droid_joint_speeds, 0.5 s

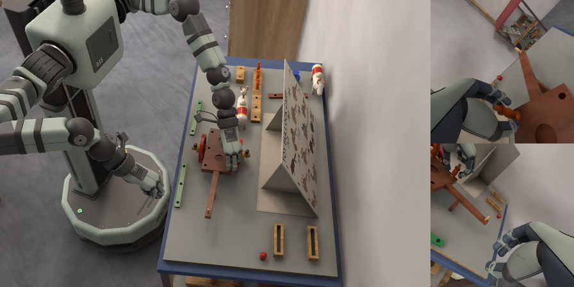R joints 149 77 33 125 51 16 -54, 469 -334 184, 8 0 -100, 99 8 8, 18, tips 13 24 105, 19 55 106, 5 54 106, -9 33 55. L joints 112 -13 23 67 -10 -6 -34, 607 -110 115, 11 -12 -99, -59 79 -16, 23, tips 13 -22 104, 20 -57 105, 5 -57 105, -8 -34 55. Torso joints 737. Base. Camera 859 -834 1171, -24 58 -78, 92 40 2

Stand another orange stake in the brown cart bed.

[0.00, 0.00, 0.00, 0.00, 0.00, 0.00, 0.00, 0.77, 0.000, 0.000, 0.000, 0.000, 0.000, 0.000, 0.000, 0.000, 0.000, 0.000, 0.000, 0.000, 0.27, 0.07, 0.03, 0.25, 0.01, -0.02, 0.05, 0.67, 0.000, 0.003, 0.000, 0.000, -0.004, 0.000, 0.002, -0.004, 0.000, 0.000, 0.000, 0.000, 0.000, 0.000, 0.000, 0.000]
